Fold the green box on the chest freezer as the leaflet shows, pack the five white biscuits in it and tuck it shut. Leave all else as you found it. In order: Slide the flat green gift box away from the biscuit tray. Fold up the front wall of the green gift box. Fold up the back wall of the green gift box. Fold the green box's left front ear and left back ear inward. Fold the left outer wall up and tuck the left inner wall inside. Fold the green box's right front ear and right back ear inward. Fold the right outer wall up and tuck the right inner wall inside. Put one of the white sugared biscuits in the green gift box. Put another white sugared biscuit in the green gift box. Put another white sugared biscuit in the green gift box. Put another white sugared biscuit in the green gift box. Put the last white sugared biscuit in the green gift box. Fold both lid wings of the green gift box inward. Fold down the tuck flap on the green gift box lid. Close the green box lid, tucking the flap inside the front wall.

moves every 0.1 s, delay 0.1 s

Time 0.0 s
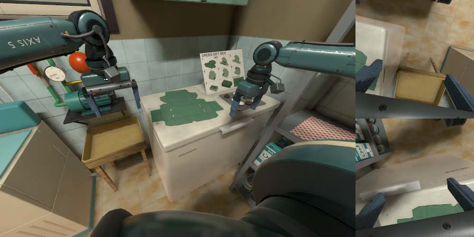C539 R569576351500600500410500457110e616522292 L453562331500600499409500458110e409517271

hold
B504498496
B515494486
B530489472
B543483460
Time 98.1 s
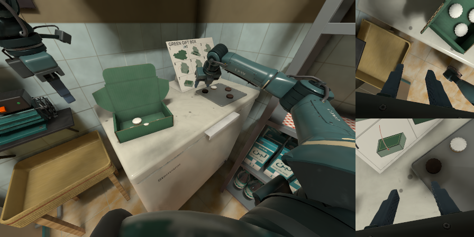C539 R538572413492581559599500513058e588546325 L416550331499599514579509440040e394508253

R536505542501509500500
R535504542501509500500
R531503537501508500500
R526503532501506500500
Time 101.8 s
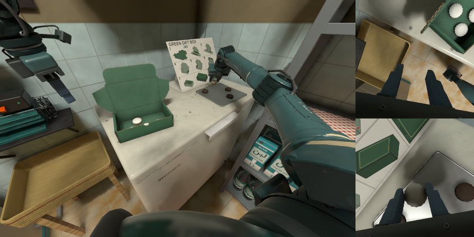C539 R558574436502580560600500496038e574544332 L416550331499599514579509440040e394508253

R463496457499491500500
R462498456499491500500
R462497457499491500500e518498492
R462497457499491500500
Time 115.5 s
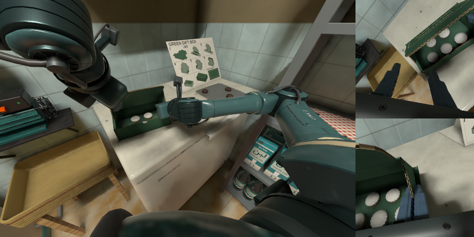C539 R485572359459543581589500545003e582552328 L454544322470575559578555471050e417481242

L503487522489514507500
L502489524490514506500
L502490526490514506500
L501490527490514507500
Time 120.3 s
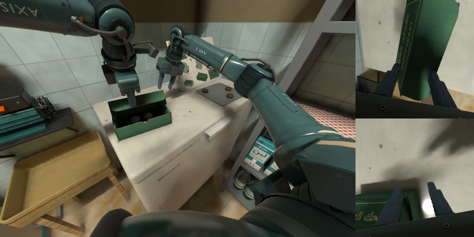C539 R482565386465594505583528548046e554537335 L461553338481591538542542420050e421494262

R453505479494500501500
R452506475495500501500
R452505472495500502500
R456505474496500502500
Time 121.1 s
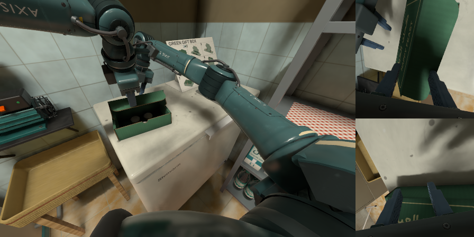C539 R450568371463592490581538544046e529537332 L461553338481591538542542420050e421494262

hold
hold
R496521495495500497500
R493538489491499495500 L500502501
R495535486492499496500 L499512503499500500500
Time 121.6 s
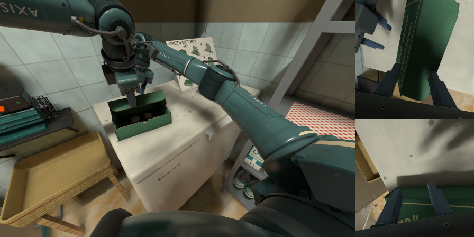C539 R449573370465593485582538543046e525541331 L461553338481590538542543420050e421494262

R500517489 L498523504497500499500
R502506494 L497525506495500497500
L495521509494500496500
R500501499 L494519510493500496500
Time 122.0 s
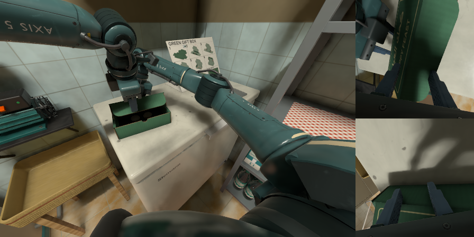C539 R449580366467592481583538541046e526544332 L461560339482592534543538418050e420497265

L495518509493500497500
L496516506
L498515503500500500500e500502504
L499515501503500502500
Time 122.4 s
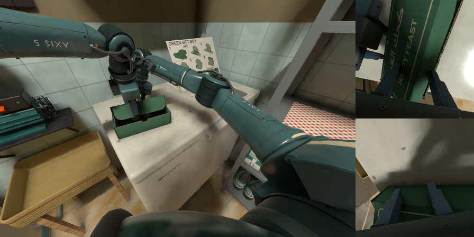C539 R449581366467592481583538541046e527544332 L459568342487596526544529415052e420503270

L500514499504499502500
L500513498
L500511498500500500533
L501508497497500499500
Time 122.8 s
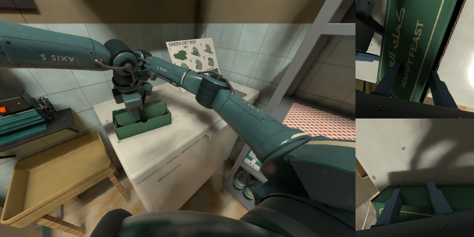C539 R449582366467592481583538541045e527544332 L459573342485594529544533416052e420504270

L503505494494500497500
L504502493492500495500
R500498501 L504501492491500495500
R500493507 L504501492491500495500
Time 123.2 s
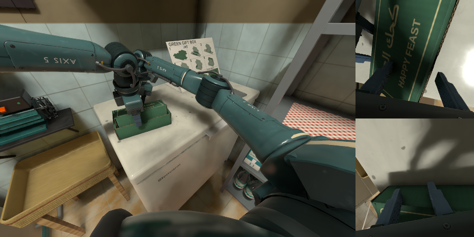C539 R449581366467592481583538541046e527544332 L461575339489597521545524414084e419506271

R503487513 L504503492491500496500
R512484518502500500500 L502507495494500497500
R523485521503500501500 L501510498
R532485523504500502500 L501511498
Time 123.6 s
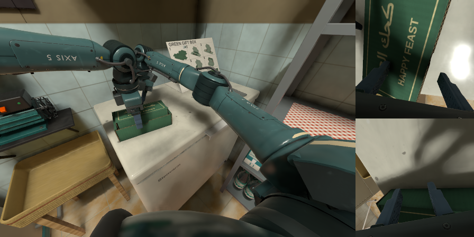C539 R452576371467593483583538542046e526540332 L462576337494599512546513412085e419509272

R535485523504500503500 L501512499
R535484522505500503500 L501512499
R533485521504500502500 L501511499
R521491514503500501500 L500509499
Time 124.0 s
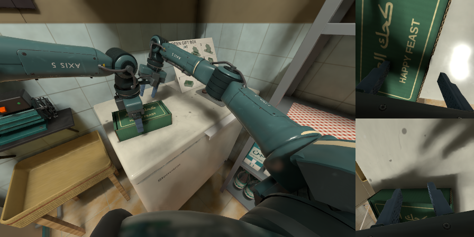C539 R467569381463592489581538545046e538538334 L462579337494599513546514412085e418510273

R508498506
hold
hold
hold
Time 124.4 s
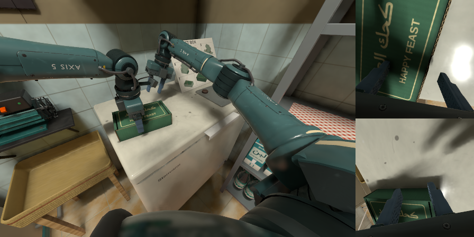C539 R471568383463592490581538545046e540538335 L462579337493599514546515413085e418510273

hold
R499501501
R498502502
hold
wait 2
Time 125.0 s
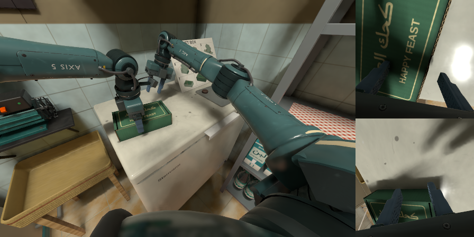C539 R470568384463592490581537545046e539538335 L462579337493599514546516413085e418510273

R521496506503496499500 L500505499
R542492511507493498500 L500502499
R553490514509492497500 L500497499
R551491510509491497500 L500490499
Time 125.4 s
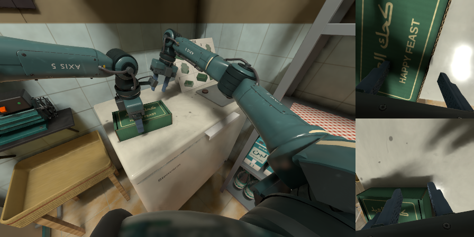C539 R482566386465593494579533553046e550537335 L462579336493599513546514412085e418510273

R548489503509490497500 L495475498
R546488493509489498500 L489463496
R540486480509488498500 L477464492
R535486473508487498500 L466471489e479486479
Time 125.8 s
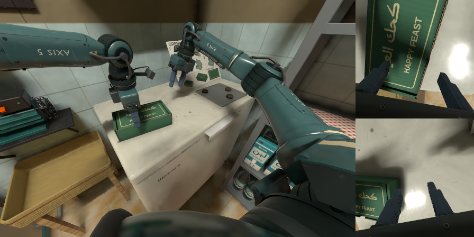C539 R499562387469595502572523566046e564537334 L460570335494599512546513412085e417506270

R521491480504491499500 L460476487e476489476
L457477486e475492475
L456478487
L459479487
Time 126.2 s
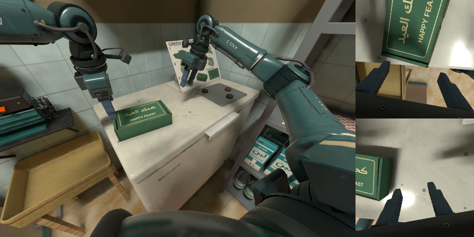C539 R509558379470595505563516576046e577537330 L442557330494599512546513412085e404501258

L475486491
L491495497
hold
hold
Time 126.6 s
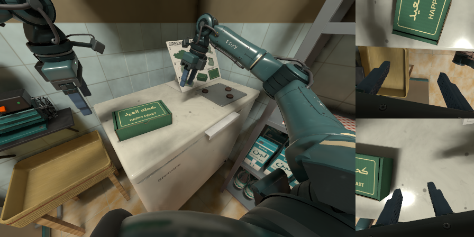C539 R509558379470595505563516576046e576537330 L433552327495599512546513412085e401500254

hold
hold
R500500500
R500499499
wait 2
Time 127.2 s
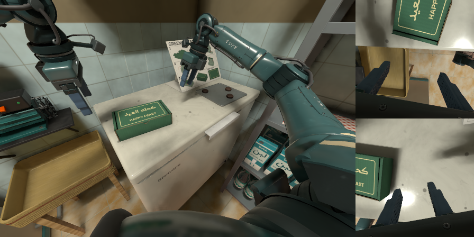C539 R509557379470595505563516576046e576537330 L433552327494599511546513412085e401500254

hold
hold
hold
hold
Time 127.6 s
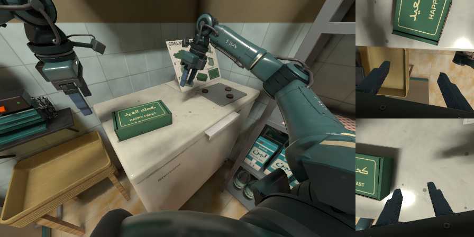C539 R509557379470595505563516575046e576537330 L433552327494599511546513412085e401500254

hold
hold
hold
hold
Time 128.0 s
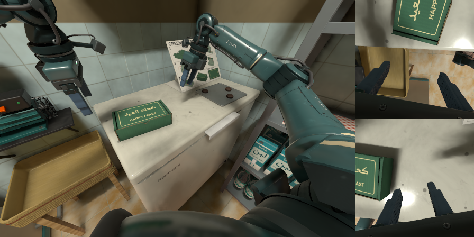C539 R509557379470595505564516575046e576537330 L433552327494599511546513412085e401500254

done
